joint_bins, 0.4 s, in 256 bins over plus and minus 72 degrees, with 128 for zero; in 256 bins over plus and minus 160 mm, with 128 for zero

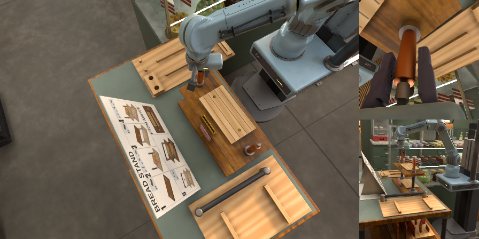R joints -33 35 -50 85 -127 -86 -57, 596 24 245, 0 0 -100, 88 -47 0, 29. Torso joints 524. Base. Camera 798 332 853, -11 -30 -95, -87 48 -5

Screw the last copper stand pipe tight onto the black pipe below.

133 124 141 128 118 132 52 103 127 128 128 128
